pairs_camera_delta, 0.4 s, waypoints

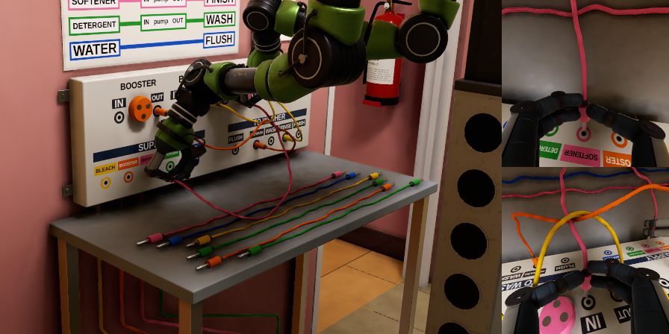R -7 -144 1605, -34 89 31, -63 2 -77, 4, tips 0 -10 126, 12 10 130, -12 12 132. L -175 31 1476, -15 84 52, -72 27 -64, 4, tips 0 9 126, 12 -11 130, -12 -13 131. Base. Camera 530, 4 -96 -29

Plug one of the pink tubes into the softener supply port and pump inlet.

R: position x=-6 y=-1 z=+5 rotation rx=+4.2 ry=-3.8 rz=-3.0 grip=-4 thumb thumb_x=+0 thumb_y=+19 thumb_z=-14 index index_x=+0 index_y=-17 index_z=-11 middle middle_x=+0 middle_y=-21 middle_z=-14 | L: position x=+0 y=+0 z=+0 rotation rx=-0.1 ry=+0.0 rz=-0.1 grip=-4 thumb thumb_x=+0 thumb_y=-13 thumb_z=-8 index index_x=+0 index_y=+13 index_z=-8 middle middle_x=+0 middle_y=+15 middle_z=-9 | base forward=+0 left=+0 turn_left=+0.0
